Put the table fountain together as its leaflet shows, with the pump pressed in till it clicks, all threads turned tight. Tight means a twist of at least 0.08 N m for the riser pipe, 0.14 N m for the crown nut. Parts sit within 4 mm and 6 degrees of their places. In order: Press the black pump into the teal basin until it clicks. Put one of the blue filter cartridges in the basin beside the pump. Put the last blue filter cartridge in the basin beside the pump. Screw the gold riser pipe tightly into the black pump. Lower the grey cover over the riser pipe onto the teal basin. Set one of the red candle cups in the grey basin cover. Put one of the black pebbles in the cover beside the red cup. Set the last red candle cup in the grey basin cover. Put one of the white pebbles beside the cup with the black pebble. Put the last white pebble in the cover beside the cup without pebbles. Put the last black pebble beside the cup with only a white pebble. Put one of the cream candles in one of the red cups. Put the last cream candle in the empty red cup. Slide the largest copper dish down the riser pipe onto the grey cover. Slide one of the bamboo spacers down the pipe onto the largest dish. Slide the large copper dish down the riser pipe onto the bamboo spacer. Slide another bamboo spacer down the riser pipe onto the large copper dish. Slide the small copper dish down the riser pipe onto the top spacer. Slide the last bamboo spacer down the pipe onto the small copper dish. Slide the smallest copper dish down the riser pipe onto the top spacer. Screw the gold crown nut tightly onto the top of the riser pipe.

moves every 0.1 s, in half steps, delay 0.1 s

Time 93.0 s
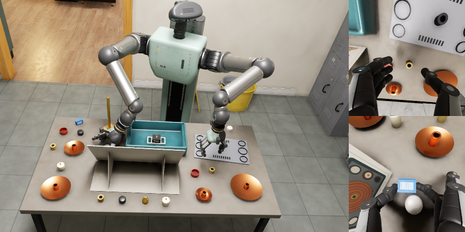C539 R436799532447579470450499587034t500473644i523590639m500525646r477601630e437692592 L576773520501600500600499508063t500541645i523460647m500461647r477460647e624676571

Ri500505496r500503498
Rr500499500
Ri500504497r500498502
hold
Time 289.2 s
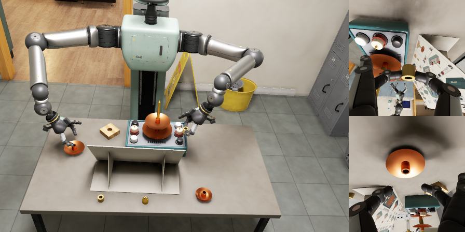C539 R399784535550587503494500600060t500461637i523603629m500538639r477602629e349686598 L535749537450587497506500400021t500523629i523416643m500484630r477417643e617678598

L422418553
L423418555
L423420555e472454480
L424424551500500500500
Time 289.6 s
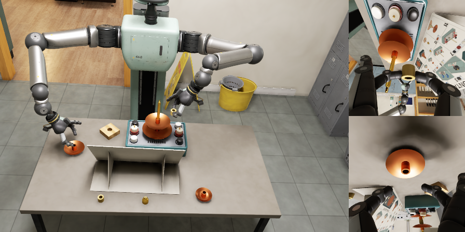C539 R399784535550587503494500600060t500461637i523603629m500538639r477602629e349686598 L518731548450587497506500400021t500523629i523416643m500484630r477418644e614670595

L428432549
L445460539
L470500523
L489520511
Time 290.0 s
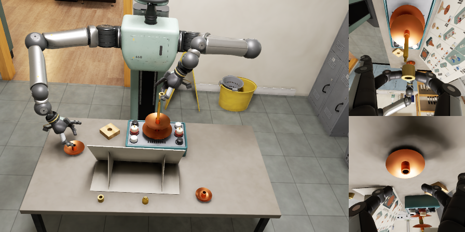C539 R399784535550587503494500600060t500461637i523603629m500538639r477602629e349686598 L504719556450587497506500400021t500523629i523416643m500484630r477418644e608664590

L498514504
hold
hold
L500506502
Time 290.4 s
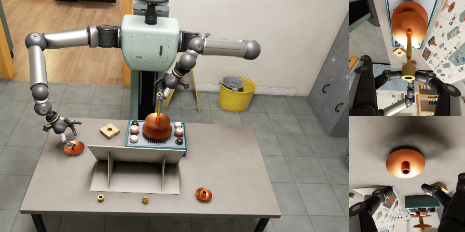C539 R399784535550587503494500600060t500461637i523603629m500538639r477602629e349686598 L504722557450587497506500400021t500523629i523416643m500484630r477418644e608665590

L502512502
L502514502
L502514502
L500516502
